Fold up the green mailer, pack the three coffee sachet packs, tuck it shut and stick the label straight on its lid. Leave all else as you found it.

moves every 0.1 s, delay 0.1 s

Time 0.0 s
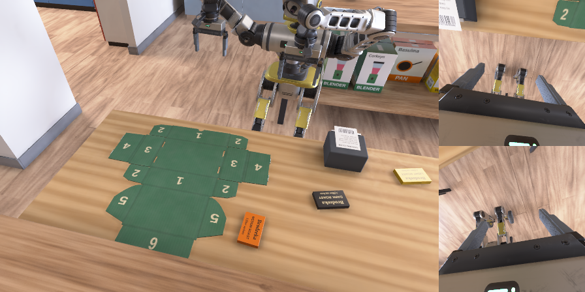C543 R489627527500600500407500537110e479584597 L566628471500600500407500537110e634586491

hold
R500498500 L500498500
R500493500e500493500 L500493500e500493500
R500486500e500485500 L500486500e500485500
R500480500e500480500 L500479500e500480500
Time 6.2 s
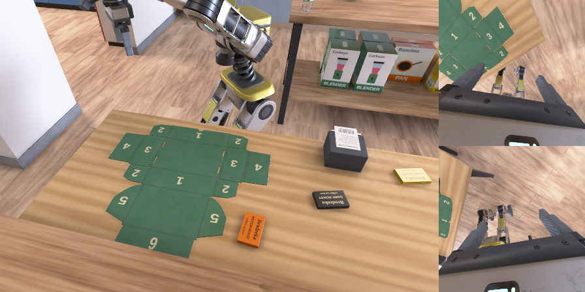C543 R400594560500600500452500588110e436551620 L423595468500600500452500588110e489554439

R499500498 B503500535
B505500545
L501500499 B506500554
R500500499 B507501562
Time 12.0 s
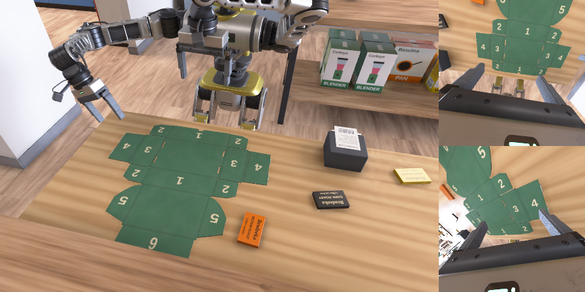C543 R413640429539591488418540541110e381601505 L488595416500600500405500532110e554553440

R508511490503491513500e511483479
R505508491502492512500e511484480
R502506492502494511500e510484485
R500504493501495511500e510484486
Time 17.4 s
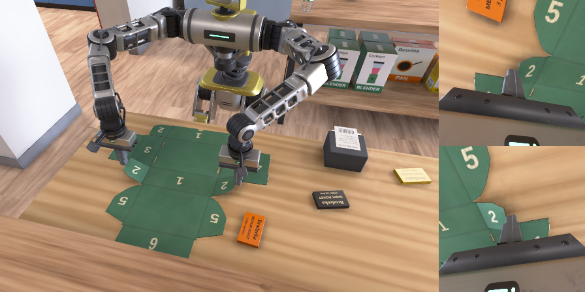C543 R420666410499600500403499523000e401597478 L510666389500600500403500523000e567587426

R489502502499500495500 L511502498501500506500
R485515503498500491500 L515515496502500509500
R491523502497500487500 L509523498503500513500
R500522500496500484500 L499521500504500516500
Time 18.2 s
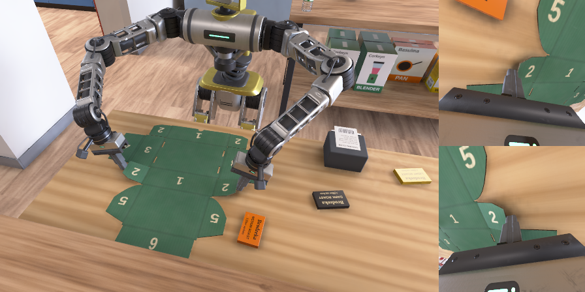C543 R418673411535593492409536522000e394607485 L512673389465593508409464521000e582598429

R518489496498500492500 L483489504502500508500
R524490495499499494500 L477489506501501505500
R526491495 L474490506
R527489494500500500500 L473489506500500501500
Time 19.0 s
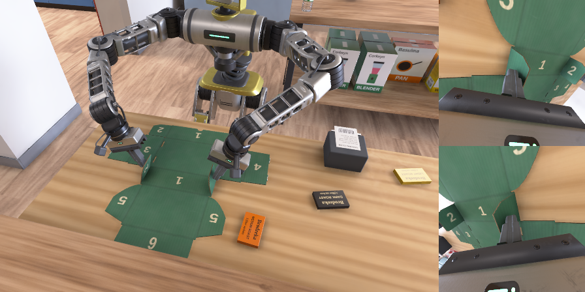C543 R440668405527596494406527522000e402602477 L490668394473596507406473522000e566593425

R519515496504500519500 L481515504496500482500
R513517497504500518500 L487518503496500482500
R508517498504500517500 L492517502496500483500
R504512499502500511500 L496512501497500489500
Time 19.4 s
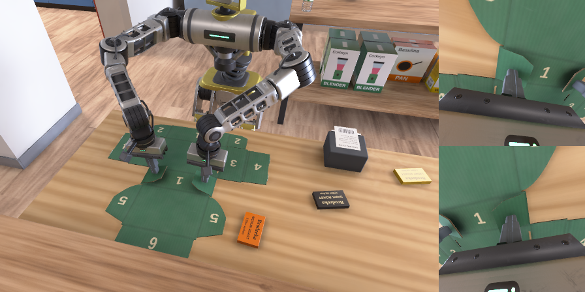C543 R445674404503600500403503523000e415601468 L485674395497600501403497523000e546593425

R501503500 L499503500
R493487502 L507487498
R484472503 L516472496
R476468505 L524469495
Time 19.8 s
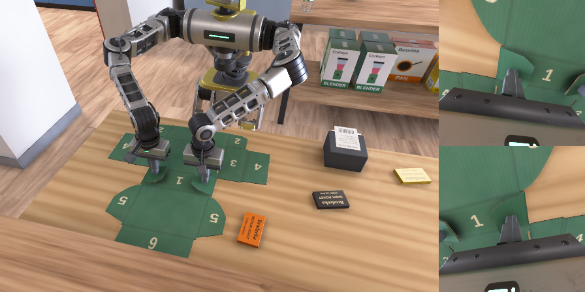C543 R442669405499600500403499523000e414598469 L488669394500600500403500523000e548589426

R470476509 L530476495
R466486518 L538486501e537484504
R467493529 L543492512
R478499540e466490531 L537498528
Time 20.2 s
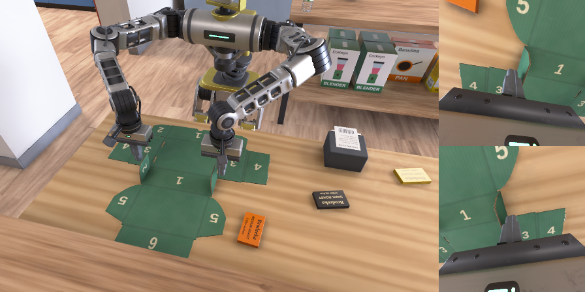C543 R427662415499600500403500522000e401593478 L506662397500600499403500523000e564582427

R490502547 L528502539
R497503551 L524504544
R498504551 L523504546
R499504551 L523504546e532504511
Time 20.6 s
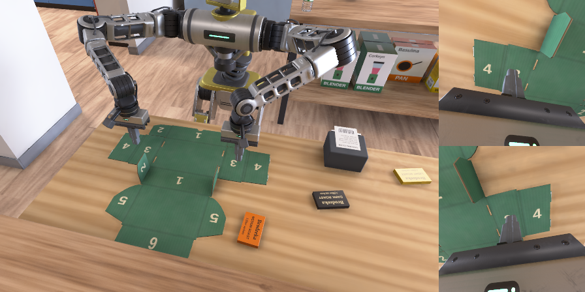C543 R426663435499600499403500522000e388590494 L515663414500600499403500523000e579579431

R499504551 L523504546
R499504551 L523504546e530510512
R498505550 L522505544e529512512
R499511542 L518511537e520513508
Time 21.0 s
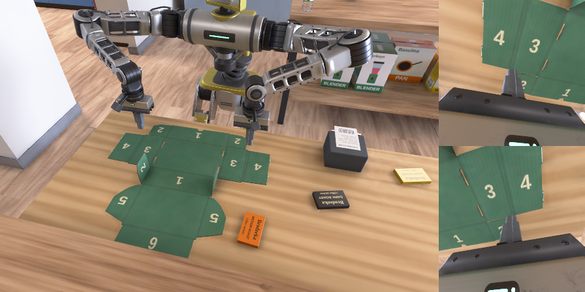C543 R425665459500600499403500522000e380591510 L527665436499600499403500523000e593583437

R500517531 L513517528e513516504
R501519516 L507518516e505517500
R501516505 L502516505e502515498
R500510500 L500510500e499508498
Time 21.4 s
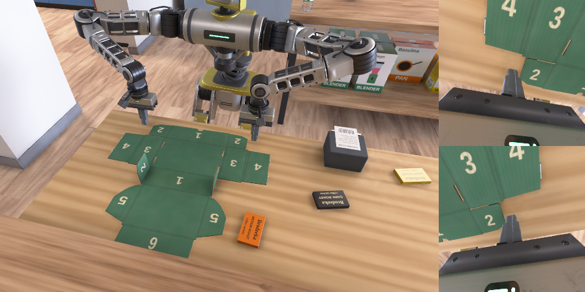C543 R426672465499600500403500522000e378594515 L529672441500600500403500523000e596590437

R500505500 L499505500e497502498
hold
L500501500
hold
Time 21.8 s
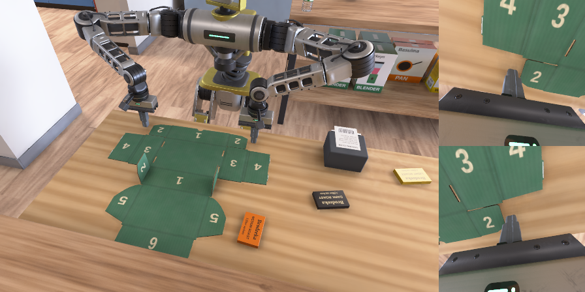C543 R426673466500600500403500523000e378595514 L529673441500600500403500523000e596591437

hold
R502508499 L496508501
R504515498 L492514503
R507512498 L490511503
R509502498 L490502503
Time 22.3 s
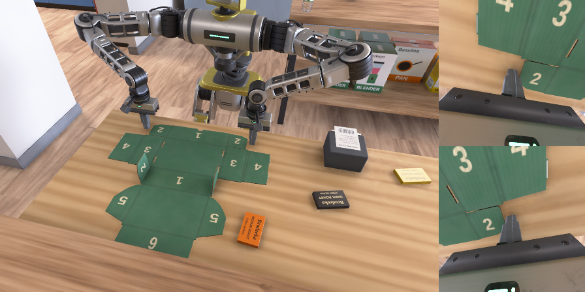C543 R427677465499600500403499523000e379596511 L527677442500600500403500523000e592592434

R508494499 L492495502
R504488499 L496488500
R506483499 L494482501
R508481498 L492481502
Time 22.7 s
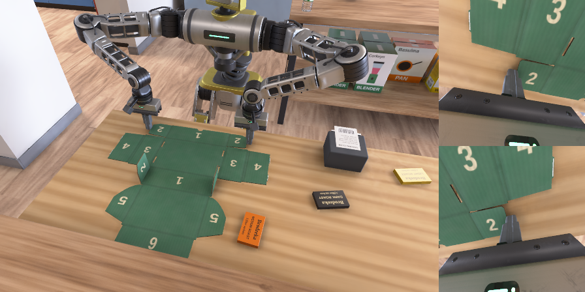C543 R429673465498600500403498523000e379595510 L525673443501600500403501523000e590590434

R511481497e503489495 L489481502
R511483498 L488482502501500502500
R501492500499499497500 L499491500501500504500
R489502503499499494500 L511502497501500506500
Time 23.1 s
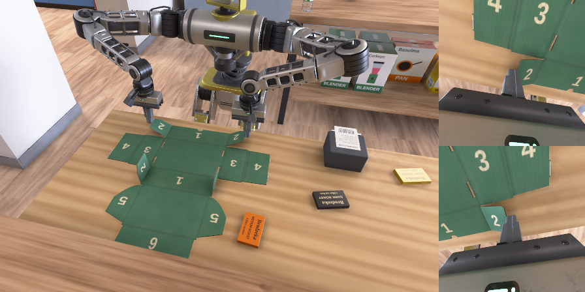C543 R432666464499600500403499522000e380591511 L522666443500600500403500523000e591588434

R486515504498500490500 L515515497502500509500
R491524502497500487500 L509524498502500513500e531518520
R500521499497500484500 L499521500503500516500e524514518
R508511498496500483500 L491511502504500517500e519513516
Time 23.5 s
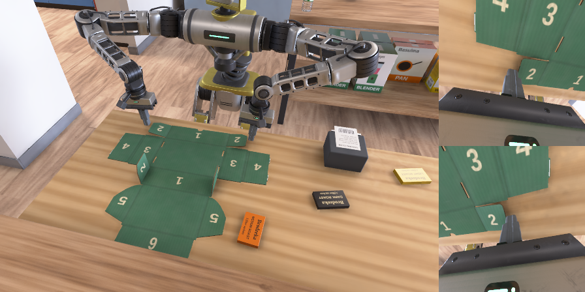C543 R428673465515599497404516522000e377597522 L527674442484599504404484522000e604594442

R510500498496500486500 L490500502503500515500e516510515
R508492498497500489500 L492492501502500511500
R512489497498500490500 L488488502502500510500
R517490496499500491500 L483488504502500509500
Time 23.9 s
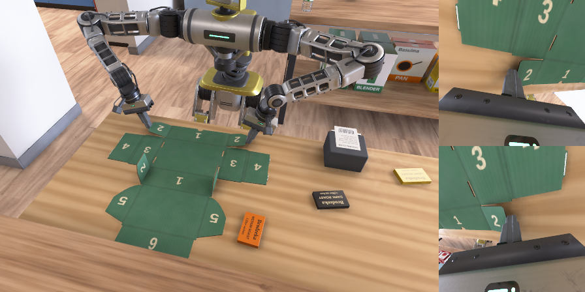C543 R431672464536593492409537521000e376599528 L523672443464593508409463521000e610597448

R523489495499500494500 L478489505501500506500
R526491495 L475490505
R527489494 L473489506
R530491494500500501500 L471491507500500499500
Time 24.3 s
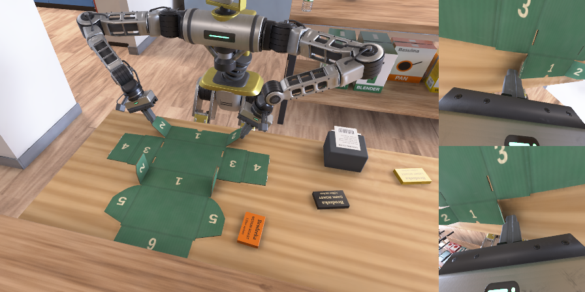C543 R440668462540591491411541520000e377598522 L514668445459591509411458520000e604595442

R530498494502500507500e511489458 L470498507499500493500e454488469
R529504494503500514500 L471504506497500486500e437484465
R524510495504500518500 L476510505496500482500
R519514496504500519500 L481515504496500482500
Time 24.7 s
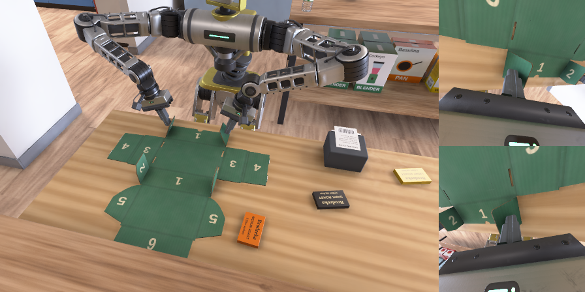C543 R453669459523597495405523522000e384593500 L501669448477597506405476522000e579590429

R513517497504500518500 L487517503496500482500
R508517498503500517500 L492517502496500483500
R504512499502500510500 L495512501497500490500
R501503500501500503500 L499503500499500497500
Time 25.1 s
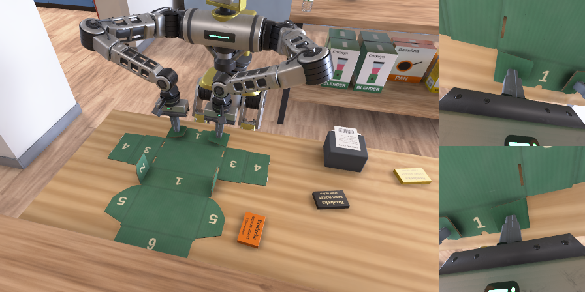C543 R457675458500600500402500522000e396592483 L497675449500600500402500522000e558590425

R494487501 L506487498
R485471503 L515472496
R476469506 L525469495
R471476510501500499500 L529476493
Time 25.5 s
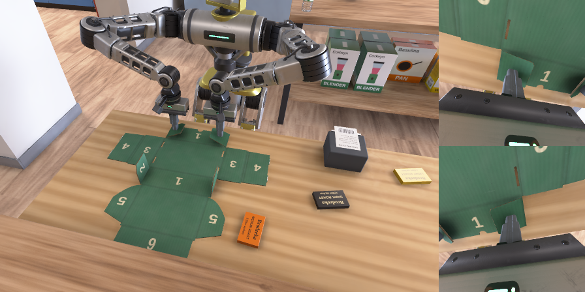C543 R453667459499600500402500522000e391587491 L501667448500600500402500522000e567585427

R474486521504500496500e477495538 L522481482501496500500e532488510
R483495533506500492500e477502541 L511483472500491500500
R500502536507501491500e485507528 L499489470500486499500
R514507531508501492500e493509510 L490495472500484499500
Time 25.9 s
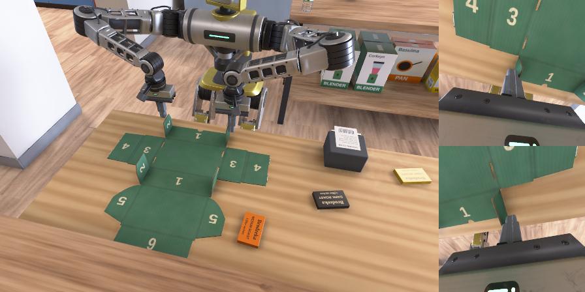C543 R445662472510599507403508523000e382588506 L508659438500600500400500510000e576581430

R518509515506500494500e500507495 L484499474500483500500
R516509500504500495500 L480502477500482500512
R509506497 L477504479500482500500
R503502499 L475505482499483500531
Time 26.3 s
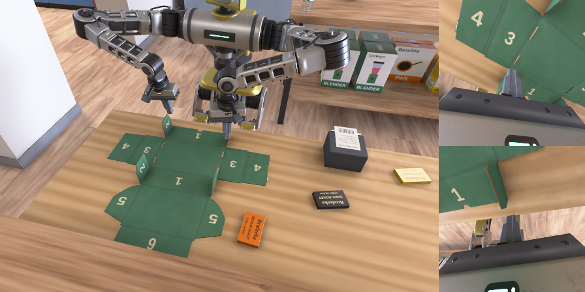C543 R451666475517598514404513524000e383591503 L501659428500600501401500486012e568582428

L474506488499483500500
L472509494500483501523
R500500499 L472511499500483501500
L474512503500480500525
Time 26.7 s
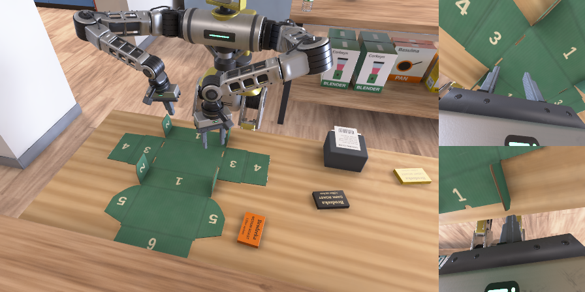C543 R451666475517598514404513524000e383591503 L489662424500600500408500461059e556584426

R500500500 L484507502499467500500
L495503501499454500525e491494502
L500500500500448500500
L500501500500450500500
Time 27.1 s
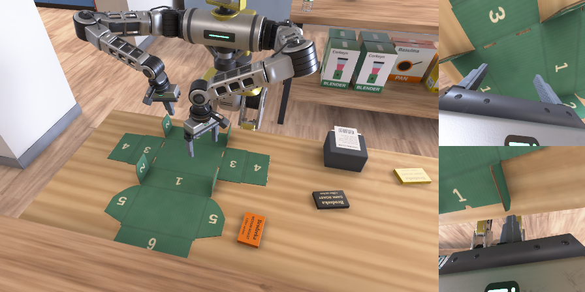C543 R451666475517598514404513524000e383591503 L483665425500600500443500418110e550583426

L499513499500468500500
L498523499
L498520499
L498510500
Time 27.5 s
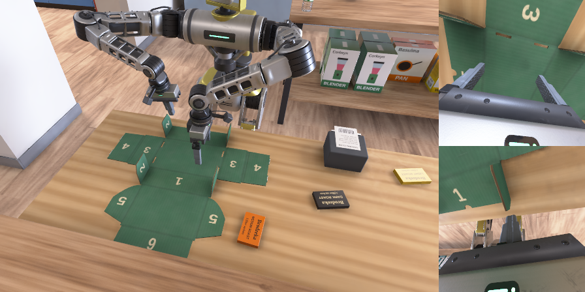C543 R451666475517598514404513524000e383591503 L483671424500600500478500402110e548587426

L500503500
hold
hold
L500500500
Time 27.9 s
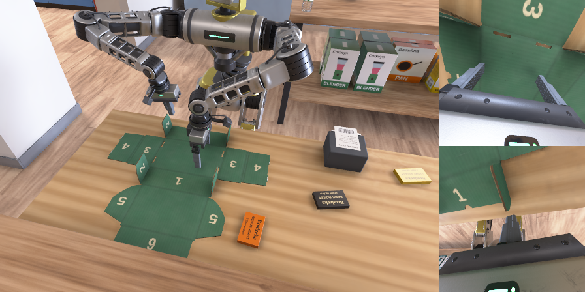C543 R451666475517598514404513524000e383591503 L483673424500600500477500403110e548587426

L500501500
R499500498 L499505499
R498500496 L498510497
R498500495500501500500 L499515498
R499500495 L500516500
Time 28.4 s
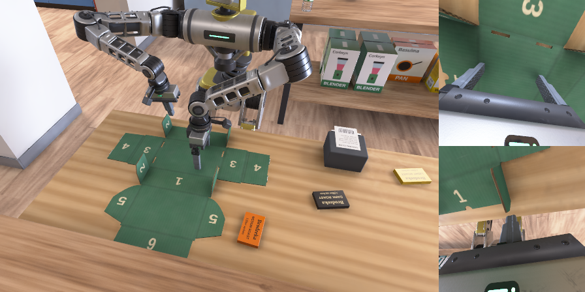C543 R451666474517598514404513525000e383591503 L482676424500600500477500403109e547590426

R498499492 L500512500
R497497487 L500512500500500500500
R497493485
R497488485
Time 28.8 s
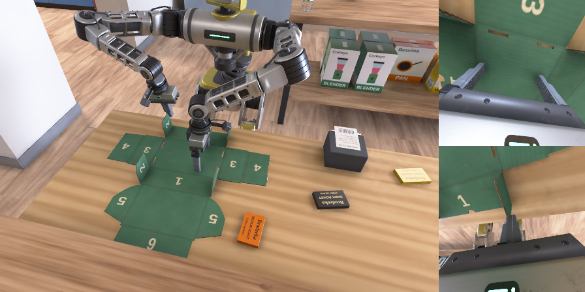C543 R450665471517598514404513525000e384590501 L482676423500600500477500403110e547590426

R496485480
R495484475e506489493
R493487470
R492492466499500500500
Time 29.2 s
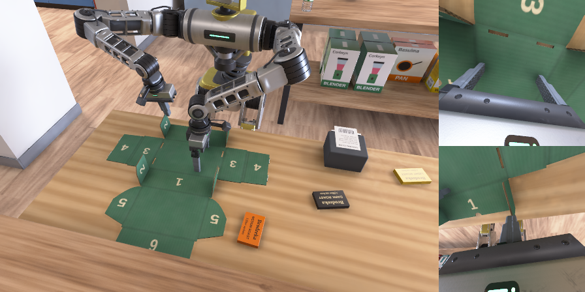C543 R449658463517597515404513525000e386587499 L482676423500600500478500402109e547590426

R492498464
R492505464
R491513467 L501512502
R492517474
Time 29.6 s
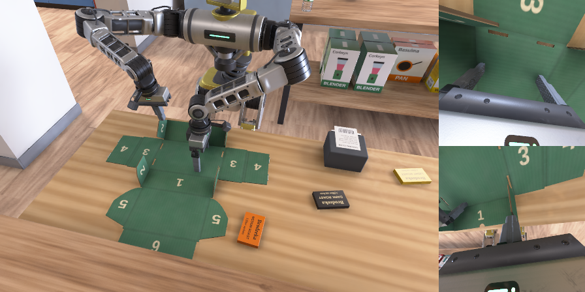C543 R446655449517598514404514525000e389587493 L482676423500600500478500402109e547590426

R498508498
R504498523e493493512
R508496539
R505499539
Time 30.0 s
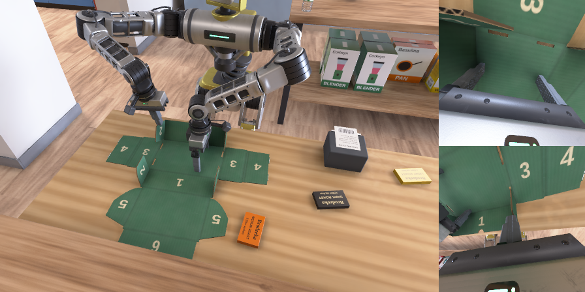C543 R446654451517598513404513525000e388586496 L482676423500600500478500402109e547590426

R486496521
R466490500
R460492482499500500500
R465497470497500500500
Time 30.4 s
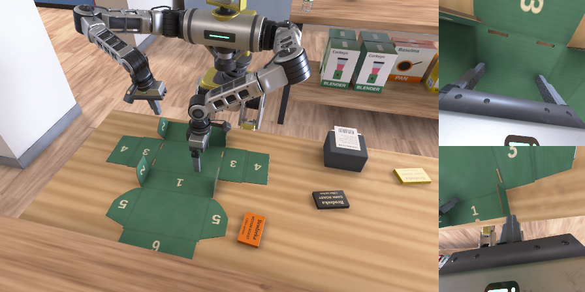C543 R437652457517598513404514525000e383587505 L482676423500600500478500402109e547590426

R476502460496500500500e505500489
R486506453495500501500e512499476
R491507450494500501500e514502473
R491507449494500501500e516505472
